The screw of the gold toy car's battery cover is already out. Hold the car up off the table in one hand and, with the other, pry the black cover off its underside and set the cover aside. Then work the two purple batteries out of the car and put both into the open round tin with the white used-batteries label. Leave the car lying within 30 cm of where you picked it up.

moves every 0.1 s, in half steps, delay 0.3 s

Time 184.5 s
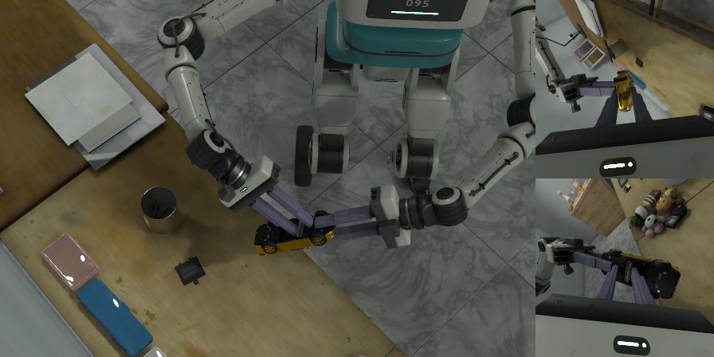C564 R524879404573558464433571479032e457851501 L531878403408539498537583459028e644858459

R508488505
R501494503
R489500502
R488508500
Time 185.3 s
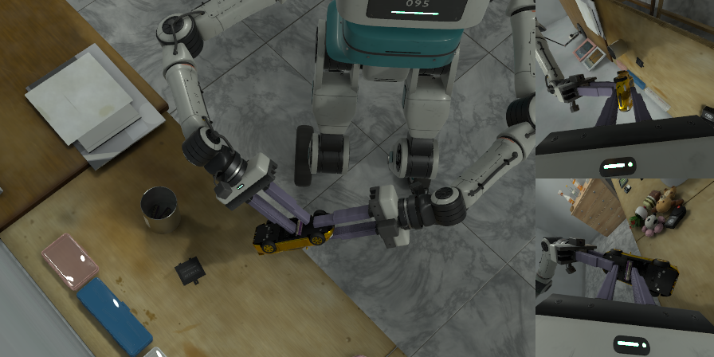C564 R522879404574557464434572478031e457851501 L530879403408540498537583459028e643858459

R509490504
R508488505
R506488506
R504488505
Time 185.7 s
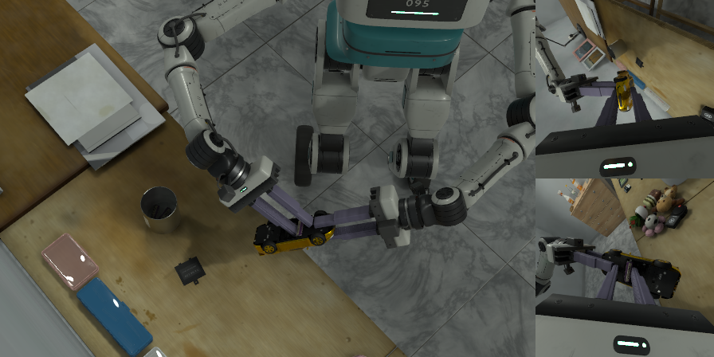C564 R524879404573558464433571479032e457851501 L531878403408540498537583459028e643858459

R503488507
R497492505
R489500502
R482502502
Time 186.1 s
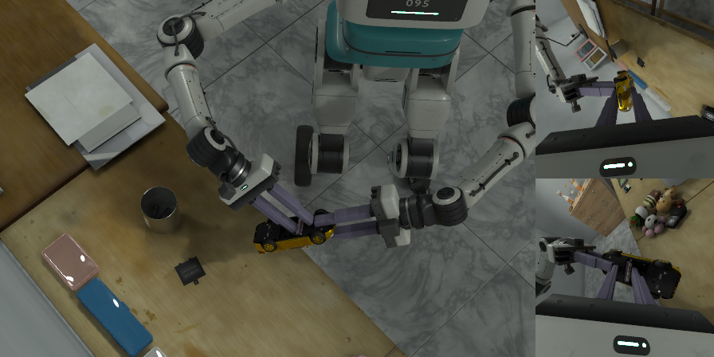C564 R524878405573558464433571479032e457851501 L531878403408539499536584459028e643858459

R474494507
R476488508499498497491
R483490508498496492500
R492498502499496487500
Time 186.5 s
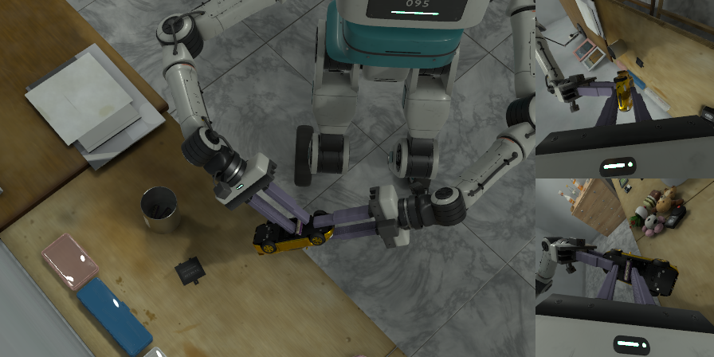C564 R521878405574557464434572478031e456851503 L530879403408540498537583459028e643858459

R498506496499496487500
R502508497498496492500
R501504498499498494500
R500502500
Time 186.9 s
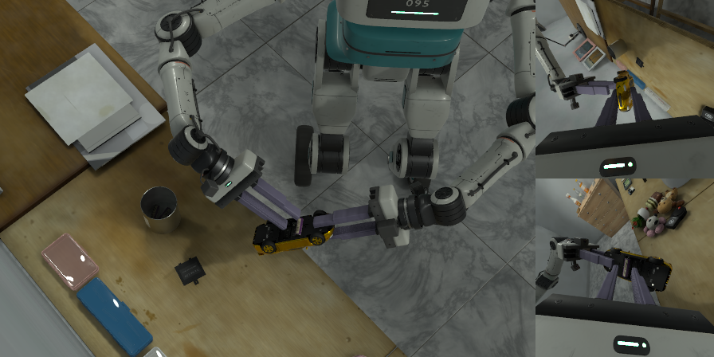C564 R517876406578552465439576476022e456852503 L530879403408540498537583459028e643858459

hold
R502500501499500502496
hold
hold
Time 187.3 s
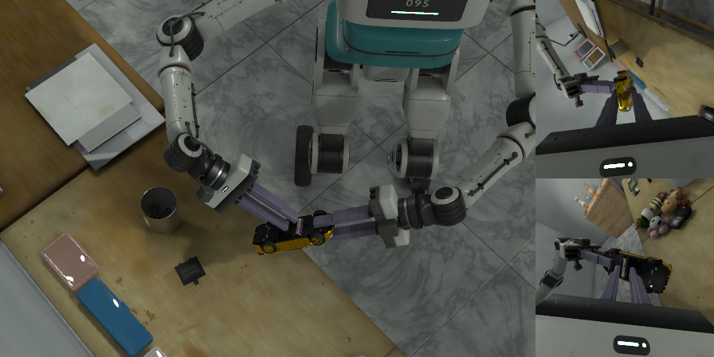C564 R518877406581549466442578475022e457853503 L530879403408539498537583459028e643858459

hold
R504502498
R513506494
R520510492
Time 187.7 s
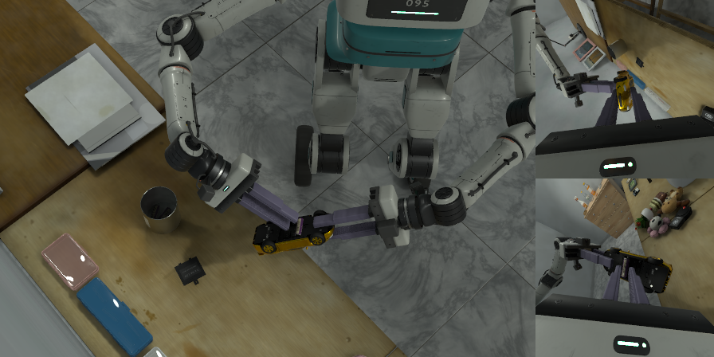C564 R518877406580549466442577474018e457853503 L530879403408539498537583459028e643858459

R519512493
R515510495
R511508495
R508504496
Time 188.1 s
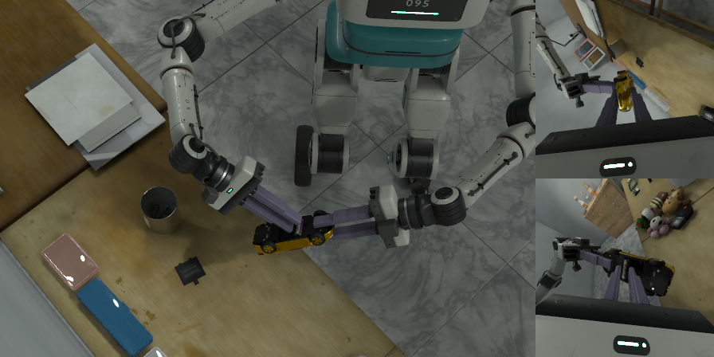C564 R521879405580549466442577474018e458854502 L530879403408539498537583459028e643858459

R506502499
hold
hold
R503502499501500498482
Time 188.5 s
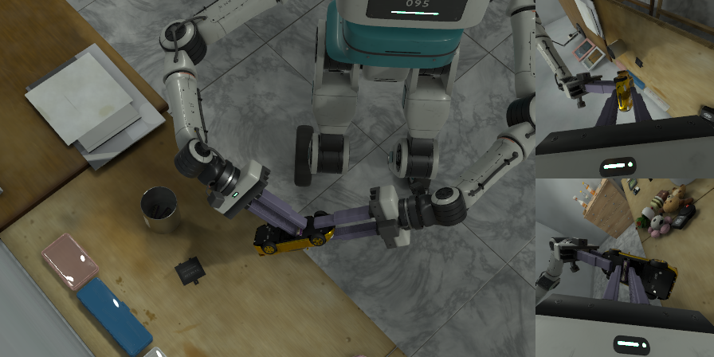C564 R522880404580549466442577475018e458855501 L531879402408540497537583459028e643858459

hold
hold
hold
R506498502500498500500
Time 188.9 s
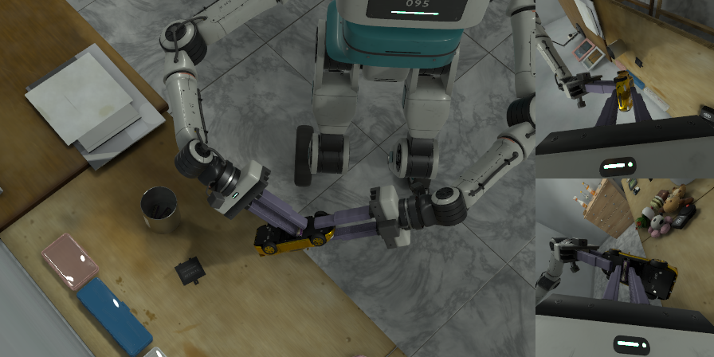C564 R522880404580549466442578475018e458855501 L531879402408540497537583459028e643858459

hold
hold
R504500501
hold
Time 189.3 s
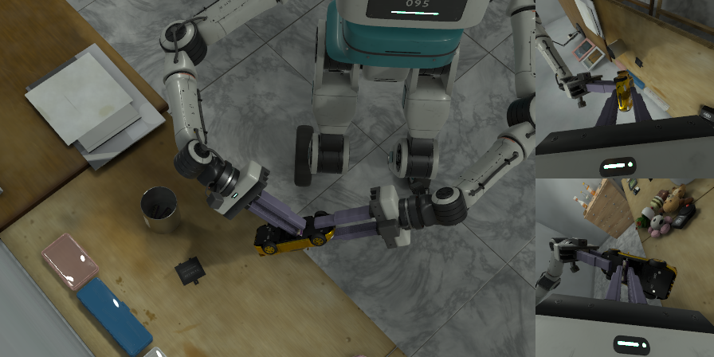C564 R522880404580549466442578475013e458855501 L531879402408540497537583459028e643858459

hold
R501496503
R495494504
R491492506
R489492505
R486490507
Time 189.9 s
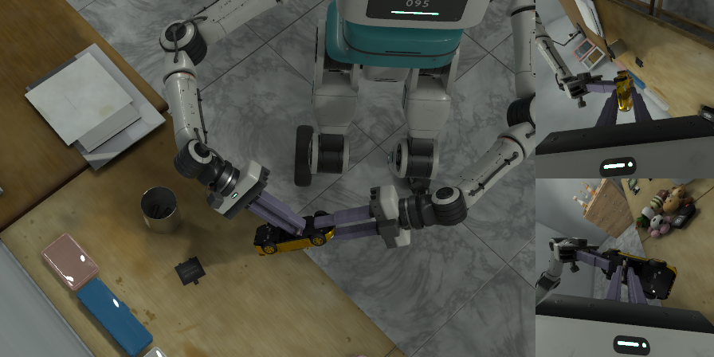C564 R522880404580549466442578475013e458855501 L530878403408539498537583459028e643858459

R480486508
R471482512
R462478514
R457476518502500501500
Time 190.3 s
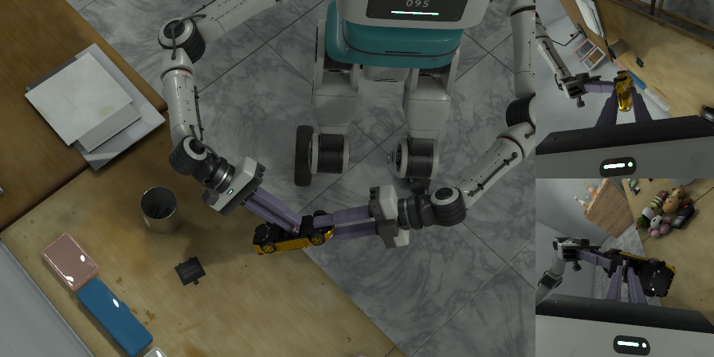C564 R519878406581549467442578475013e457854502 L530879403408539498537583459028e643858459

R454480520502502504500
R442500522506504513500
R433520525511508524500
R430528526515510529500
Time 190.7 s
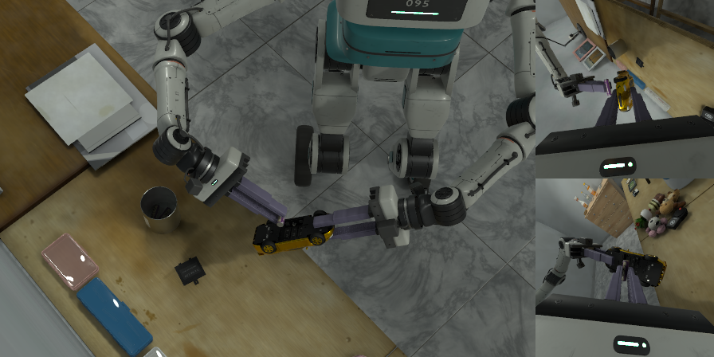C564 R510873409580550466441577476013e454851506 L530879403408539498537583459028e643858459

R430532526514510530500
R429534525514508530500
R429534525515510529500
R430534526514510530500
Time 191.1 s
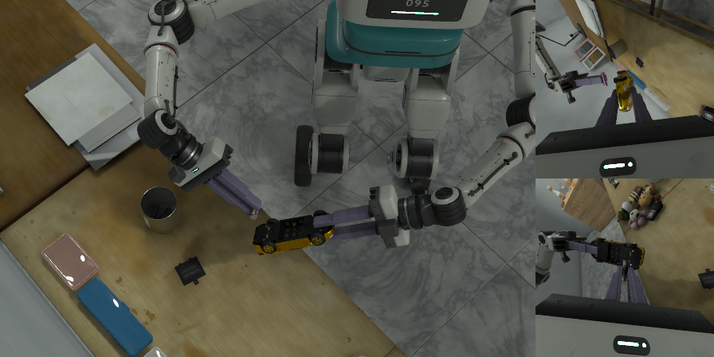C564 R495878415566568467426565486013e452846511 L530879403408539498537583459028e643858459

R430536526514510530500
R431536524514510530500e495484511
R430536526515510532500
R430536526515510532500
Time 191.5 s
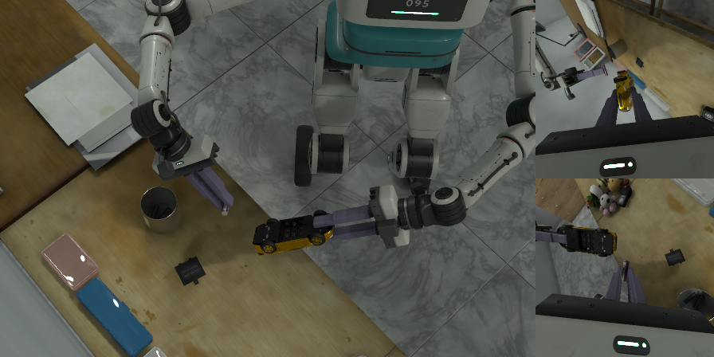C564 R479886420546583470412548498013e450844514 L530879403408539498537583459028e643858459

R430536526514510530500
R430536526514510530500
R432534527514510530500
R432534527515510529500
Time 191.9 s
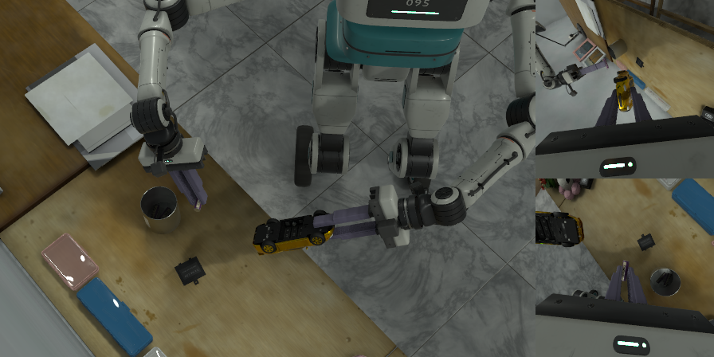C564 R464894426524594477404526510013e449842516 L530879403408539498537583459028e643858459

R432532527515510529500
R445526521511508524500
R461518515507506519500
R480510508
